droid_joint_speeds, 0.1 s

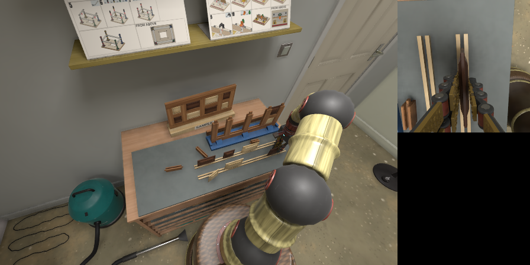R joints 54 20 49 71 0 40 39, 386 -488 75, 0 -1 -100, -100 4 0, 13. Torso joints 260. Camera 46 158 945, 57 -22 -79, -36 -93 0

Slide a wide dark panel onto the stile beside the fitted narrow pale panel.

[0.00, -0.02, -0.01, 0.00, 0.00, 0.02, 0.00, 0.94, 0.000]
